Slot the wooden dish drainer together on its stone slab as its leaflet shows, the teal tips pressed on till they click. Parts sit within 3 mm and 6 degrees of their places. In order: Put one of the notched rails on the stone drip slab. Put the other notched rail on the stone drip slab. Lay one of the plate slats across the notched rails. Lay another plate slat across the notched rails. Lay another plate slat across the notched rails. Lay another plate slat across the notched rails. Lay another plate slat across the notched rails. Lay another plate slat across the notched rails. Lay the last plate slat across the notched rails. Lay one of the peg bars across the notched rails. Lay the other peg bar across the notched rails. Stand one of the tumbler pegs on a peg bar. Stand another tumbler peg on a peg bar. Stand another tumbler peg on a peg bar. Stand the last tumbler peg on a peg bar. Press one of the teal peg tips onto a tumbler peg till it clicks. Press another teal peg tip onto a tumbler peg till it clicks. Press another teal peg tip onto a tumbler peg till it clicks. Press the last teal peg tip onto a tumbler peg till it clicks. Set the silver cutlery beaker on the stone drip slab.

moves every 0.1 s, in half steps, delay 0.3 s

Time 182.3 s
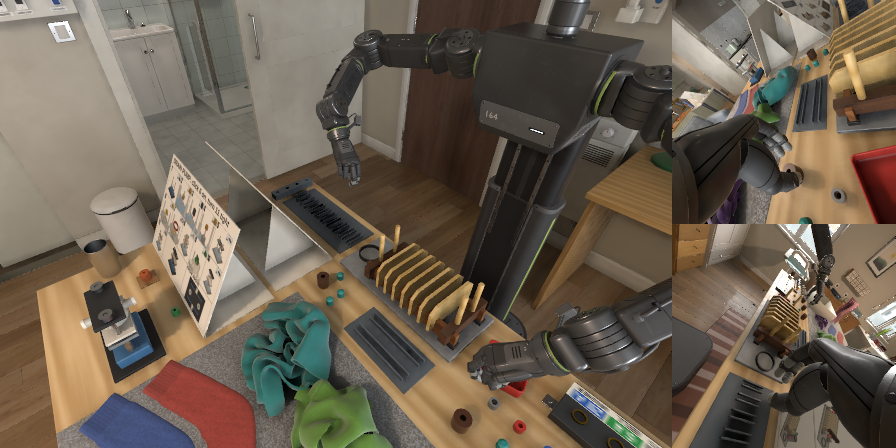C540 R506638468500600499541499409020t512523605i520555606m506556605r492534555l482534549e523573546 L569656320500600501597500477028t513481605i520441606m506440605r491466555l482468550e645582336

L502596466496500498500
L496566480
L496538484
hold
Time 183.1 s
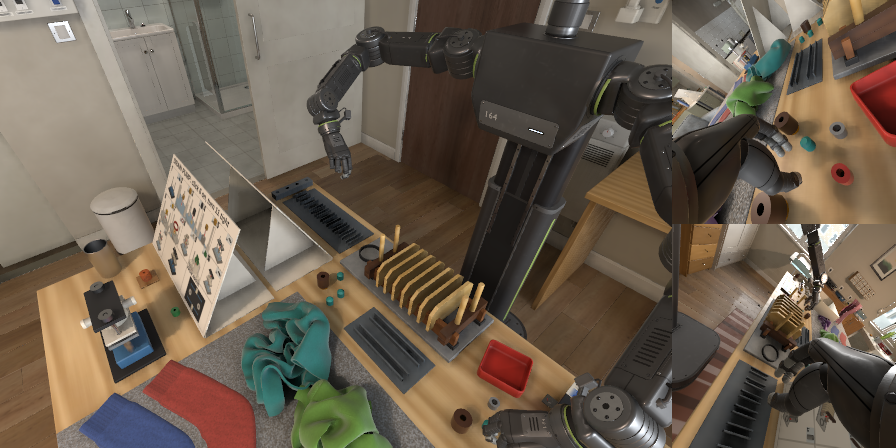C540 R502637472500600500543500410020t512523605i520555606m506556605r492534556l482533550e523573547 L573674307500600500597500475028t513481605i520441606m506440605r491466555l482468550e634596342

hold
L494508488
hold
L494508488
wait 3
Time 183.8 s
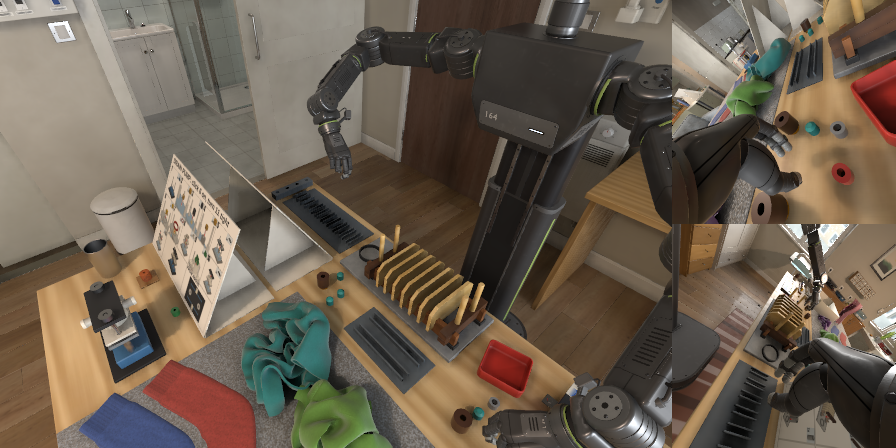C540 R502637472500600500543500410020t512523605i520555606m506556605r492534556l482533550e523573547 L573674307500600499597500475028t513481605i520441606m506440605r491466555l482468550e634596342

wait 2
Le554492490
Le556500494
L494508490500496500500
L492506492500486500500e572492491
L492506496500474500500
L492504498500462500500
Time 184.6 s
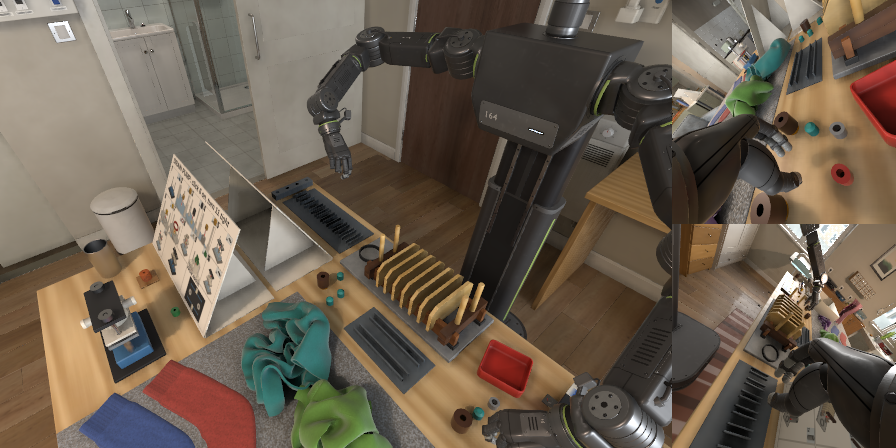C540 R502637472500600500543500410020t512523605i520555606m506556605r492534556l482533550e523573547 L572674307500600500597500475028t513481605i520441606m506440605r491466555l482468550e635598342

L492504502500456500500
L492504504500452500500
L492504504500452500500
L492504502500450502500
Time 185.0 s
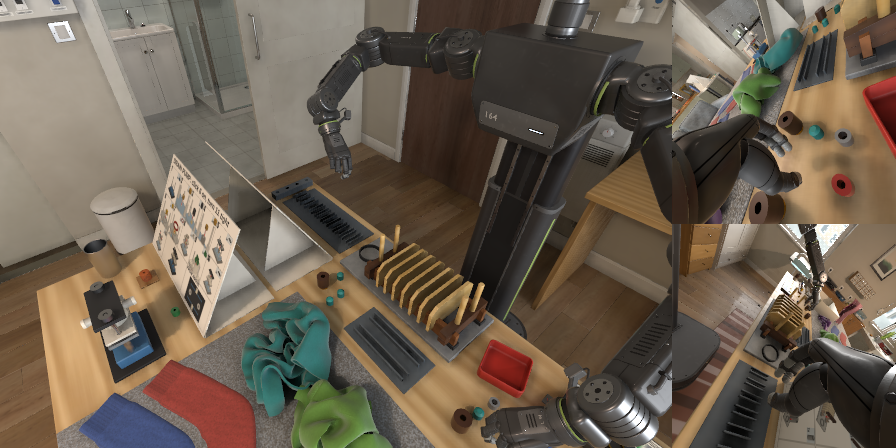C540 R502637472500600500543500410020t512523605i520555606m506556605r492534556l482533550e523573547 L572674308501600500600499494028t513481605i520441606m506440605r491466555l482468550e641597341

L492504502500450502500
L492504506502452502500
L490502510502452502500
L490502508502452502500
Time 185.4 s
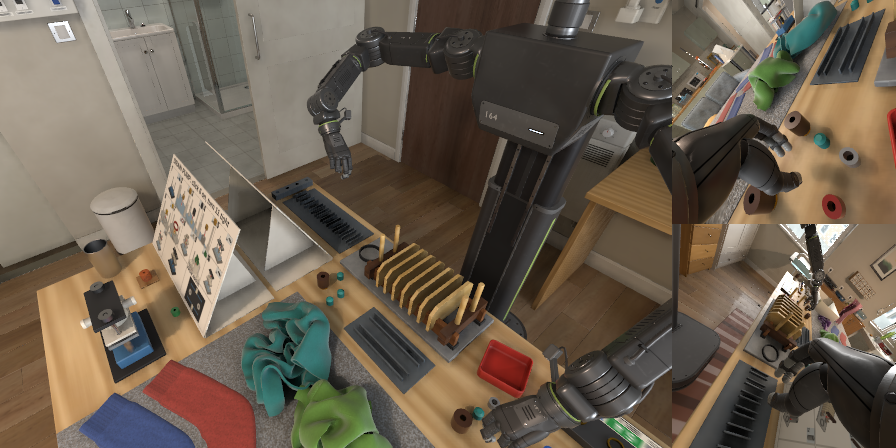C540 R502637472500600500543500410020t512523605i520555606m506556605r492534556l482533550e523573547 L571674310501600499597499522028t513481605i520441606m506440605r491466555l482468550e644592339

L490500504502450502500
L490498504500450502500
L490500504500450502500
L490500506500450500500
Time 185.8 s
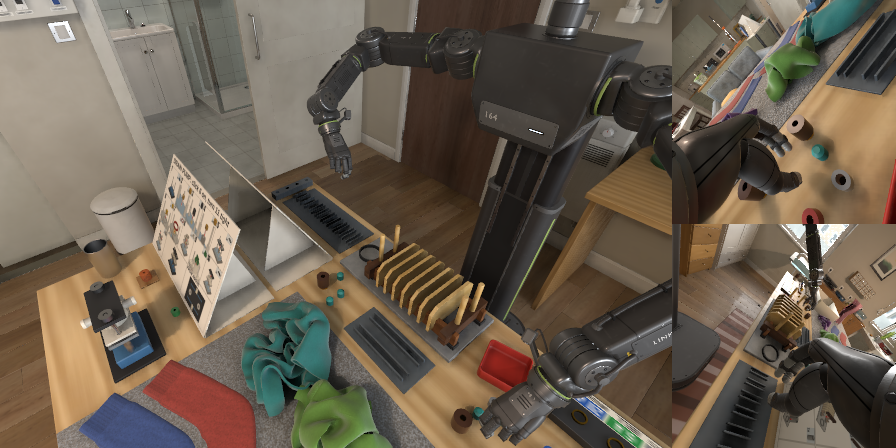C540 R502637472500600500543500410020t512523605i520555606m506556605r492534556l482533550e523573547 L570673314500600500588499548028t513481605i520441606m506440605r491466555l482468550e646591339

L490502508500450500500
L492502508500450500500e520498500
L492502510500450500500e514496500
L490502510500450500500e510498500
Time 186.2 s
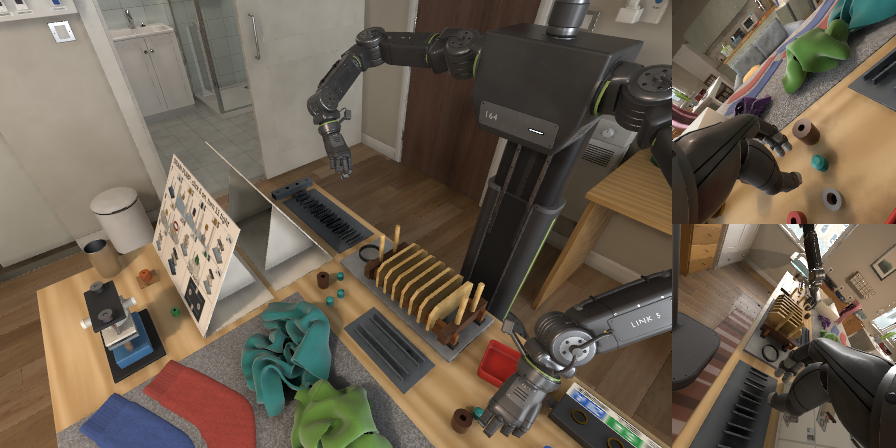C540 R502637472500600500543500410020t512523605i520555606m506556605r492534556l482533550e523573547 L569672316500600501571500571028t513481605i520441606m506440605r491466555l482468550e647595340

L492502510500452500500e508502502
L490502508500454500500
L492502506500458500500
L492506504500462500500
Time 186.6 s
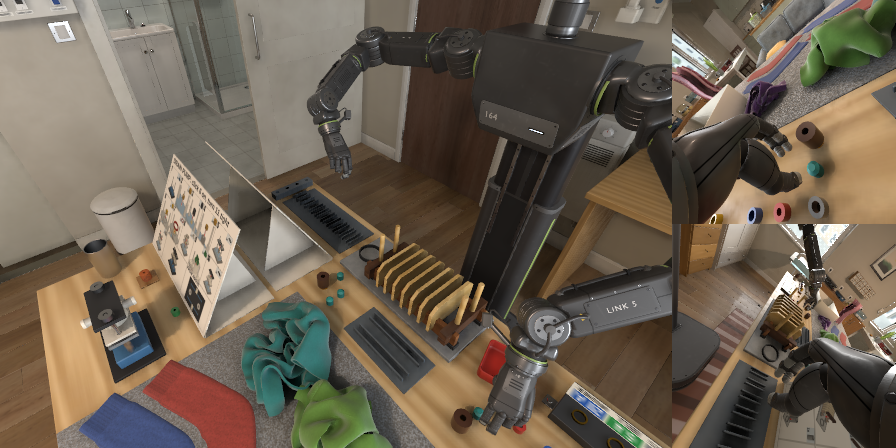C540 R502637472500600500543500410020t512523605i520555606m506556605r492534556l482533550e523573547 L568671318499600500548500588028t513481605i520441606m506440605r491466555l482468550e643597341

L494506502500468498500
L494506500500472498500
L496506498500474498500
L496506498500476500500
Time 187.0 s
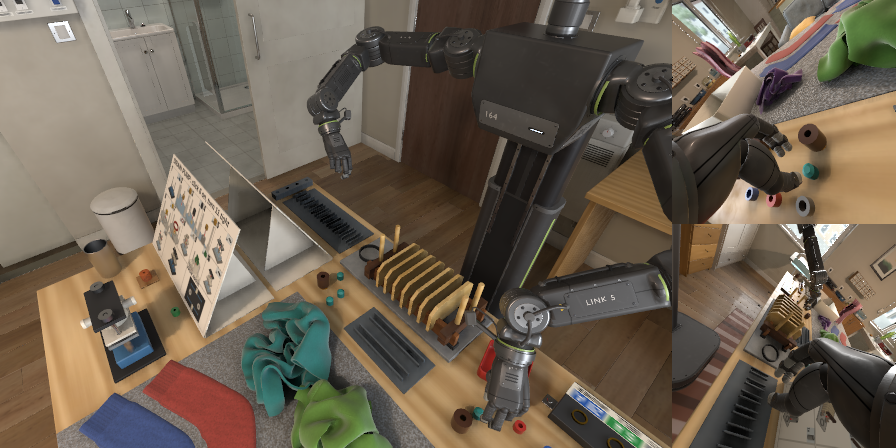C540 R502637472500600500543500410020t512523605i520555606m506556605r492534556l482533550e523573547 L567671319499600500527500596028t513481605i520441606m506440605r491466555l482468550e639599342

L496514500500480500500
L494526504
L492530504
hold
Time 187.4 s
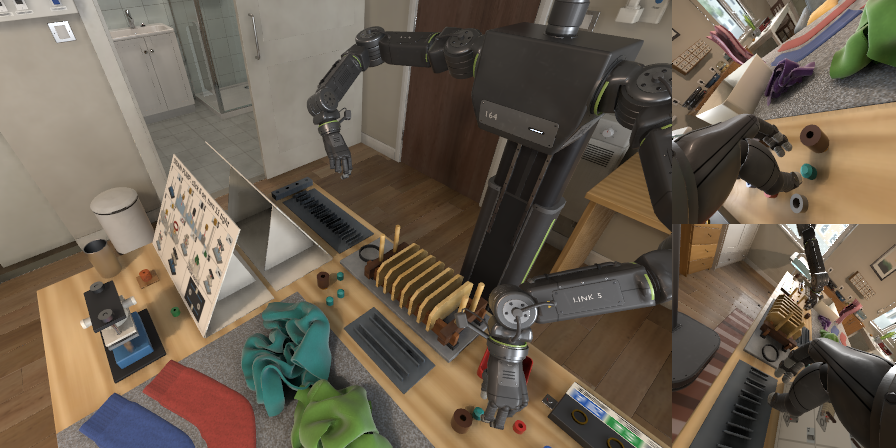C540 R502637472500600500543500410020t512523605i520555606m506556605r492534556l482533550e523573547 L567671320499600500513500599028t513481605i520441606m506440605r491466555l482468550e637601344

L496514498
hold
hold
hold
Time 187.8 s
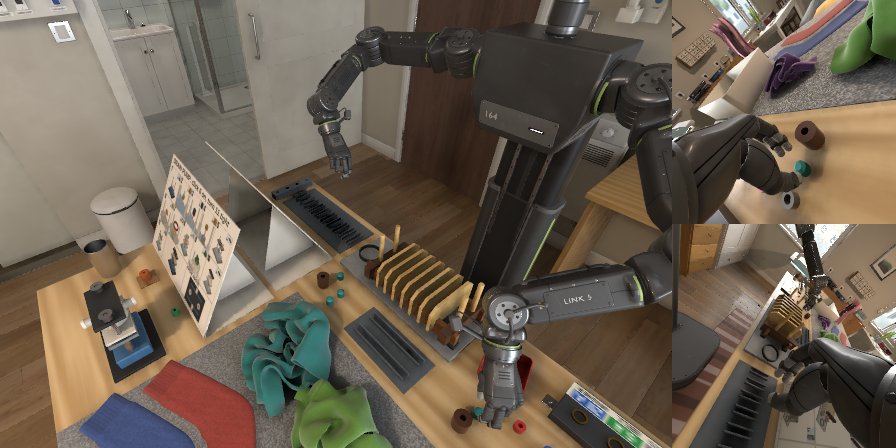C540 R502637472500600500543500410020t512523605i520555606m506556605r492534556l482533550e523573547 L566674321499600500510500599028t513481605i520441606m506440605r491466555l482468550e635603345

hold
hold
hold
L496508494
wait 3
L496520496
L496534496
L496542498
L496542496
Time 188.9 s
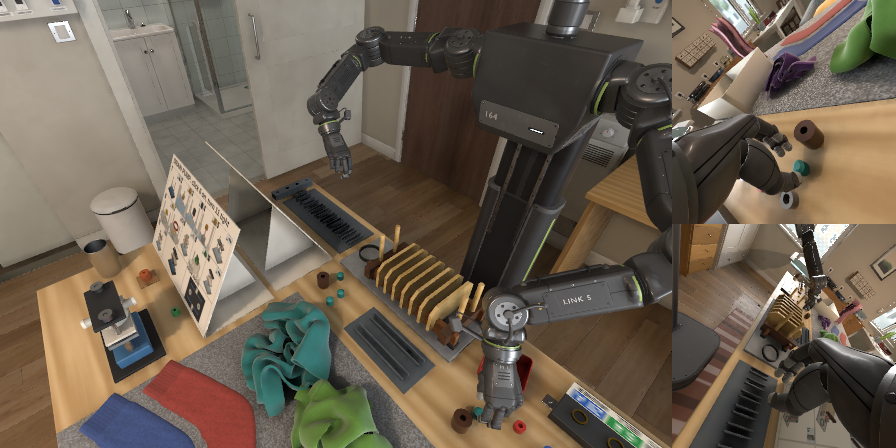C540 R502637472500600500543500410020t512523605i520555606m506556605r492534556l482533550e523573547 L566675321499600500510500599028t513481605i520441606m506440605r491466555l482468550e635603345

L496530496
hold
hold
hold
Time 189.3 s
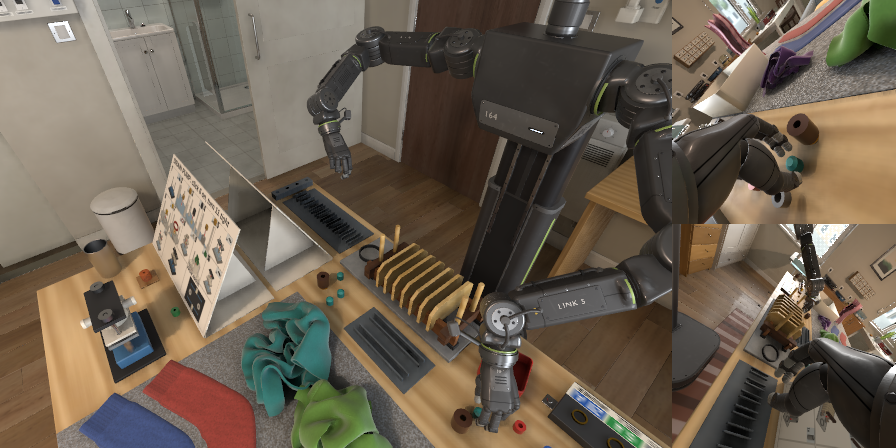C540 R502637472500600500543500410020t512523605i520555606m506556605r492534556l482533550e523573547 L566680321499600500511500599028t513481605i520441606m506440605r491466555l482468550e633606347

hold
L498510494t500494500i500507500m500505500
L498512494
Lt500494500i500507500m500505500
Lt500495500i500507500m500505500
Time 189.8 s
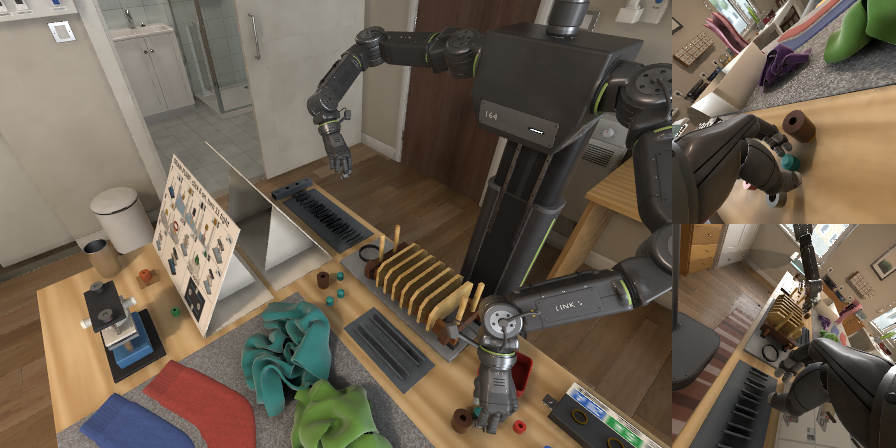C540 R502637472500600500543500410020t512523605i520555606m506556605r492534556l482533550e523573547 L566681321499600500510500599027t513480605i520442606m506441605r491466555l482468550e633606347

Lt500495500i500507500m500505500
Lt500499500i500502499m500505500
hold
L496504494t501493498i499505498m500502499
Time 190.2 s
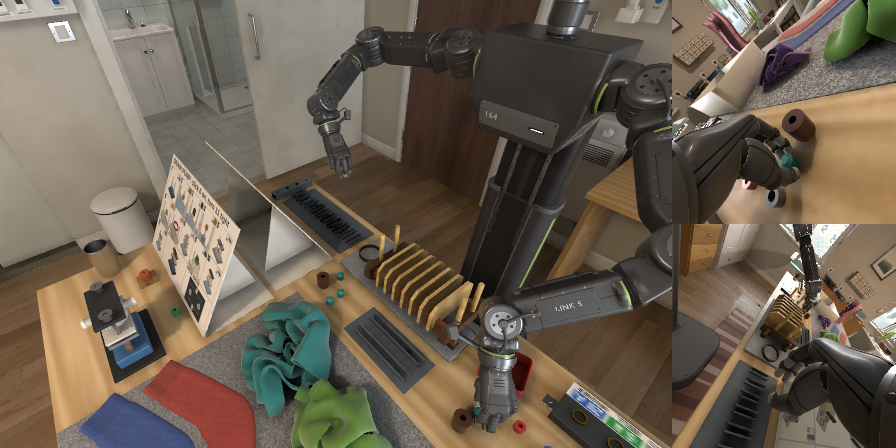C540 R502637472500600500543500410020t512523605i520555606m506556605r492534556l482533550e523573547 L567681321499600500510500599014t513475605i520449607m506447605r491466555l482468550e633606347

L496484496t501487496i499508498m499503498r500500498l501499498e536474478
L496460498
L498434510500504500500t501489497r500500498
L496420526500510500500t502489497m500504498r500500498l500500498
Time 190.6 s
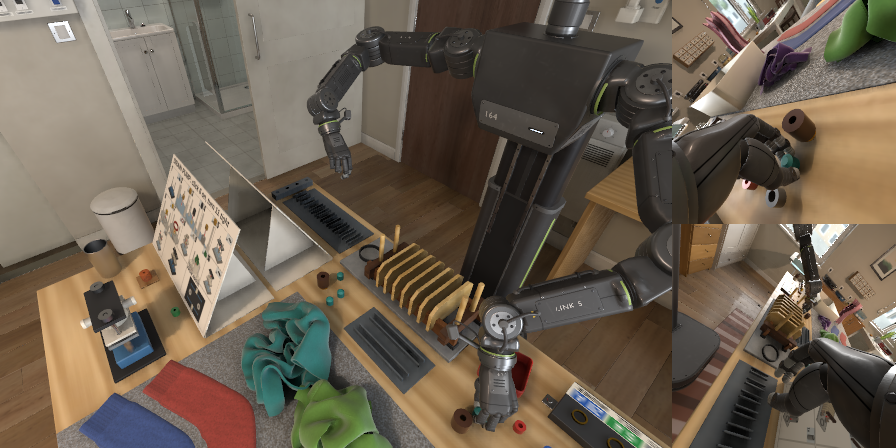C540 R502637472500600500543500410020t512523605i520555606m506556605r492534556l482533550e523573547 L566681321499600500511500599012t513475605i520451606m506449605r491466555l482467549e633606347

L496418548500522500500t502488497i498508498m500505498r500500498
L495422570500532500500t502487496i498508497m500506497r500500498l500500498
L495426586498540500500r500500498l501500498
L493426596498544500500r500500498e548450478
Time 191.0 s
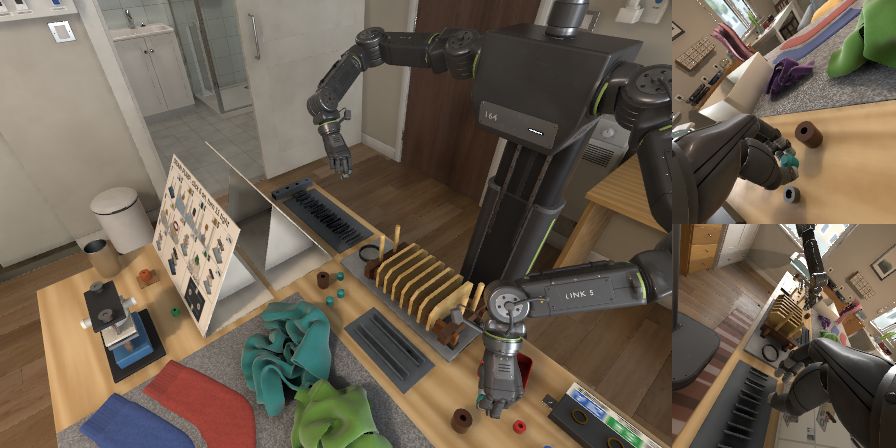C540 R502637472500600500543500410020t512523605i520555606m506556605r492534556l482533550e523573547 L566668325499600499515501599011t512474605i520451606m505449605r491466552l482467547e638600343

L491424600498546500500m500505498r500500498l500499498e530432474
L493424602500546500500e514416472
L495424602500544498500e502408472
L495428600500544498500t503487496r500499498l500499499e494408476
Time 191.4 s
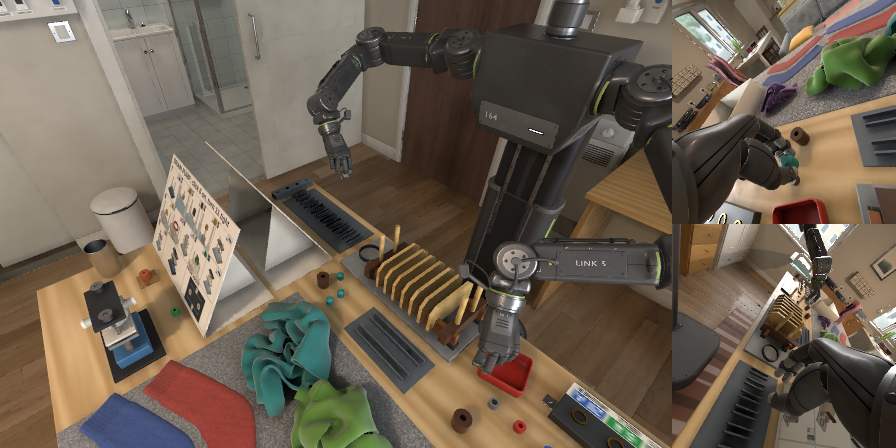C540 R502637472500600500543500410020t512523605i520555606m506556605r492534556l482533550e523573547 L565654341497600498538503592011t512474605i520451606m505449605r492466550l482467545e642594340

L497440584500538498500e494424484
L498456566500532498500e498444490
L498486544500522498500e498462494
L498512524e496478498
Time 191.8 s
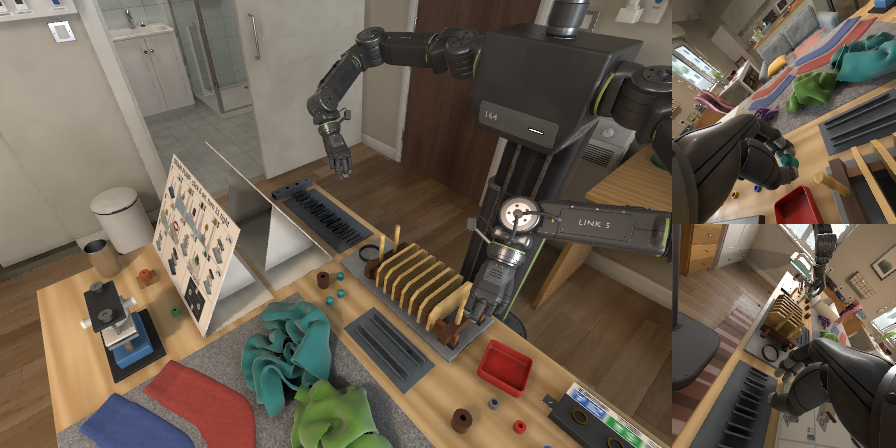C540 R502637472500600500543500410020t512523605i520555606m506556605r492534556l482533550e523573547 L565642357497600497560505580011t512474605i520451606m505449605r492466548l482465543e639580336

L496522510t502488497i499507498m500504499r500499499e500488498
Lt502490497i499506498m500503499e506492498
L496510498502500500500r500499500
Li498507498m500504498
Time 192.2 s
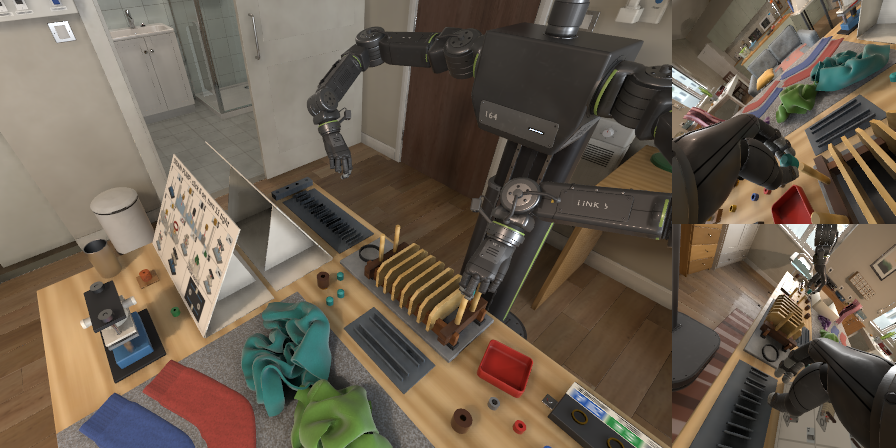C540 R502637472500600500543500410020t512523605i520555606m506556605r492534556l482533550e523573547 L565640363497600497567504574011t512474605i520451606m505449605r492465547l482465543e636576336

hold
hold
L496506498
L496508498e506492500
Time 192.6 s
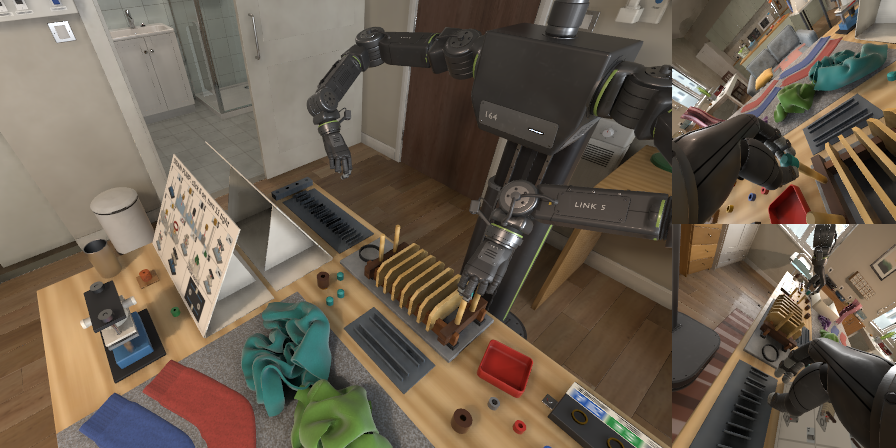C540 R502637472500600500543500410020t512523605i520555606m506556605r492534556l482533550e523573547 L565641363497600498567504574012t512474605i520451606m505449605r492464547l482465543e635576336

L496510498e504484498
L496512498e500484500
L498514498
L498514496
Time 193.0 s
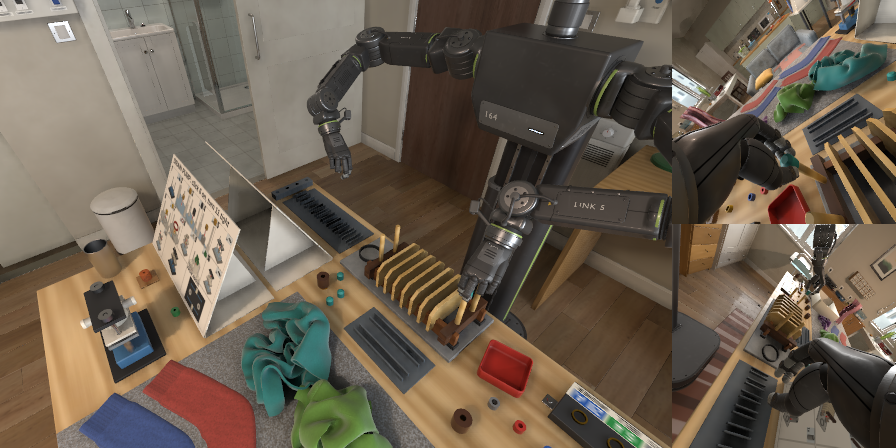C540 R502637472500600500543500410020t512523605i520555606m506556605r492534556l482533550e523573547 L564642364497600497567504574012t512474605i520451606m505449605r492464547l482465543e635575336

L498514496
L498514496
hold
hold
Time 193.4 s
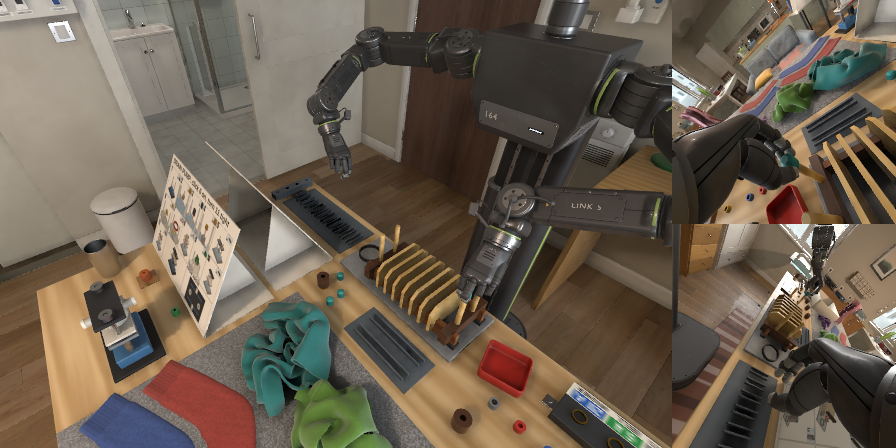C540 R502637472500600500543500410020t512523605i520555606m506556605r492534556l482533550e523573547 L564643364497600498567504574012t512474605i520451606m505449605r492464547l482465543e634575336

hold
L498508498t502488496i499508497m500504498
L498510498t503482494i498511496m499507497
L498514496t503481494m499508497
L498516496
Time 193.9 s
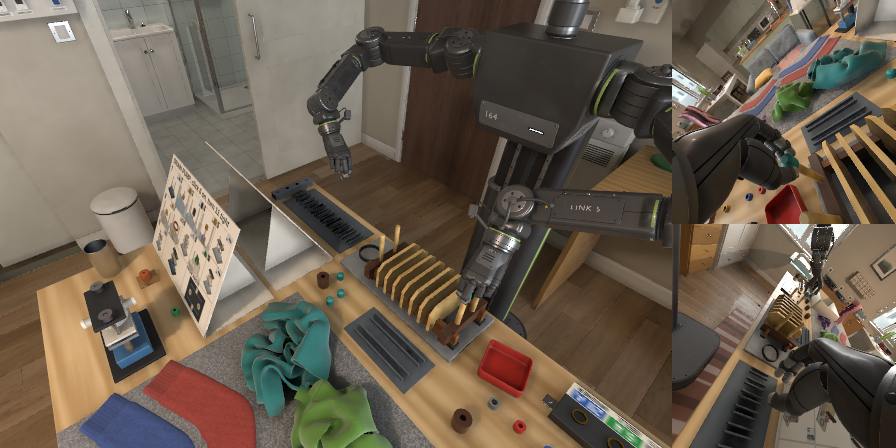C540 R502637472500600500543500410020t512523605i520555606m506556605r492534556l482533550e523573547 L564644364497600498567504574011t512474604i520451606m505449605r492464547l482465543e633575336

L498518496t503480493i497512496m500508497
L498520498t503478491i497513494m500509496
L498520498t504476490i497515494m500510495
L498522496t504475489i497515493m500511495
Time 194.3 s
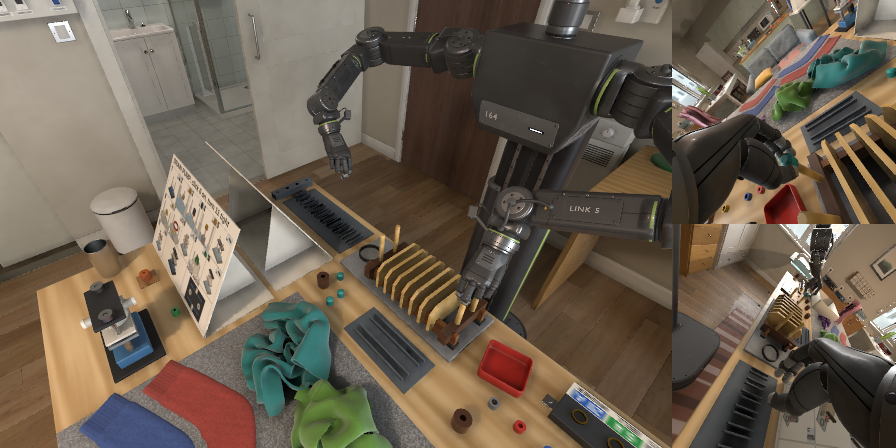C540 R502637472500600500543500410020t512523605i520555606m506556605r492534556l482533550e523573547 L564645364496600497567504574010t512473604i521451606m505449605r492464547l482465543e633576336

Li496515494
hold
hold
R494512474t500498500i500502500m500502500 L498508496t504481493i497512495m499509496
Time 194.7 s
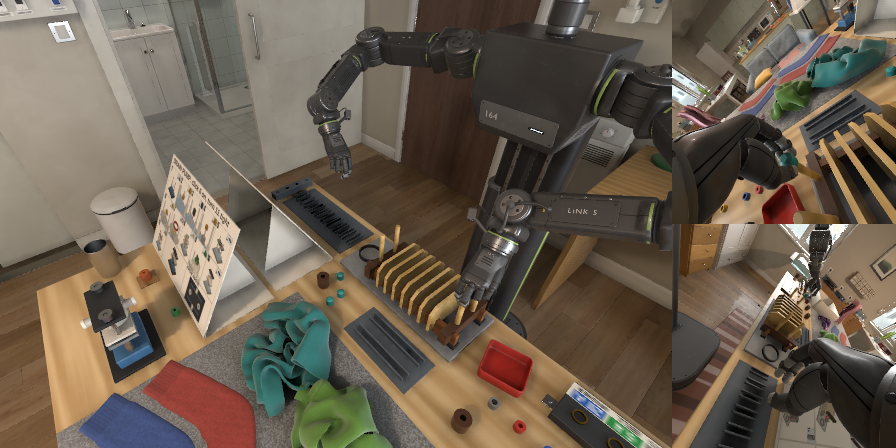C540 R502637472500600500543500410020t512523605i520555606m506556605r492534556l482533550e523573547 L564647364496600497567504574009t512472604i521452606m505449605r492464547l482465543e633577336

R494524448500498502500t500496500i500504500m500504500 L498504496t501494499i500504499m500503499
R493538416498498504500 L498504496t500501500i501500500m500499500
R493546396498498506500 L498500496t500501500i501499500
R493552384496498506500e470528452 L500484496t500501500i500498500m500498500
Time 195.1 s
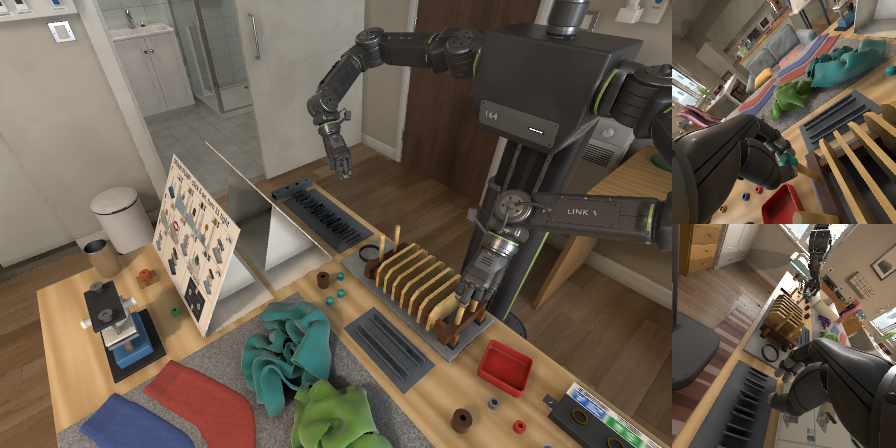C540 R502639469500600500543500410023t512521605i520557606m506558605r492534556l482533550e522575545 L564646364496600497567504574010t511473604i520451606m505449605r492464547l482465543e633577336

R493554380496496508500e470530444 L502466496t501502500i500498500m500498500
R491554378496496508500 L506464494500506500500t501505499i500493499m500494499r500501501l500500501
R491554378496496508500 L512474490500512498500t501508500i499489499m500491500r500501504l500501503
R491556376496498508500 L518488486500524498500t501505500i499492499m500494500r500501503
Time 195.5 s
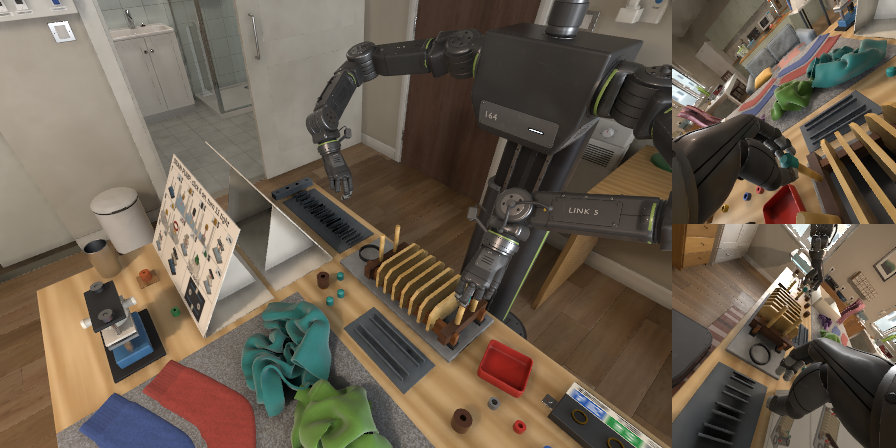C540 R502646452497600498545500411028t512519605i520559606m506560605r492534556l482533550e514583532 L564644364497600498567504574015t511475605i521449606m505446605r492464547l482465543e634575336

R491556376496498508500 L524496480500532498500m500498501r500501506l501502504
R489558376496498508500 L532500476500540498500m500501500
R489558376498496508500 L538502472500544498500l500500502e608478505
R487558374498496508500 L542502472500548498500r500500502l500500501e618478511
